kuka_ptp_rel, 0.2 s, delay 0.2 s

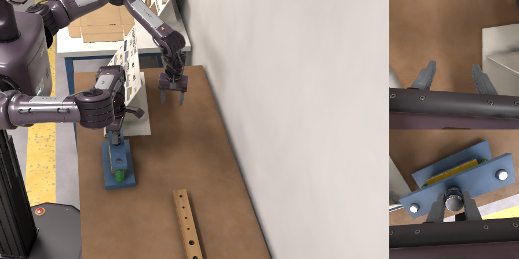R joints 101 4 -110 105 -68 6 12, 362 41 159, 0 0 -100, -2 -100 0, 29. L joints 105 43 -125 86 -66 13 43, 538 284 153, 0 -1 -100, -100 0 0, 62. Torso joints 852. Base. Camera 639 -1131 1401, 0 71 -70, 99 8 8

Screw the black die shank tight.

R: PTP_REL {A1 -0.12, A2 -0.11, A3 -0.40, A4 -0.15, A5 0.39, A6 -0.24, A7 25.27}
R: GRIP(0.3)
L: PTP_REL {A1 -0.32, A2 -0.12, A3 -0.06, A4 -0.21, A5 0.27, A6 -0.10, A7 -0.02}
SET_torso({t1 2.4})
